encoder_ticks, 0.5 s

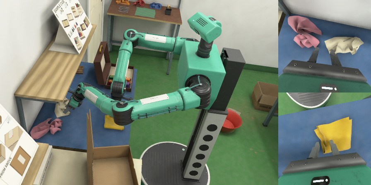R joints 91 6 -118 94 -91 58 -94, 509 61 818, 0 6 -100, -2 100 6, 37. L joints 80 22 -98 71 54 -57 63, 805 123 864, 55 0 -84, 1 -100 1, 41. Torso joints 645. Base. Camera 417 1350 2007, -3 -79 -61, -99 -6 13
3087,2119,701,3115,1018,2713,983,37,2953,2302,935,2857,2663,1401,2768,41,645,0,0,2048

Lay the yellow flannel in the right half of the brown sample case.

3060,2111,688,3094,998,2697,982,37,2953,2302,935,2856,2663,1402,2768,41,645,0,0,2048
